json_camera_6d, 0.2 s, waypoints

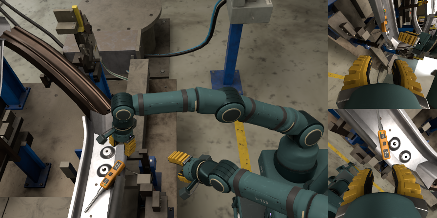R -147 132 1039, -11 71 69, -81 -47 36, 42. L 46 184 943, -60 2 80, -44 -85 -30, 45. Camera 1434, -6 -61 -79
{"right": {"position": [-0.147, 0.132, 1.039], "rotation": [-0.580, 0.519, -0.628, -0.807, -0.470, 0.357], "gripper": 0.042}, "left": {"position": [0.046, 0.184, 0.943], "rotation": [-0.672, 0.533, -0.514, -0.438, -0.846, -0.304], "gripper": 0.045}}

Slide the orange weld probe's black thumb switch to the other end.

{"done": true}
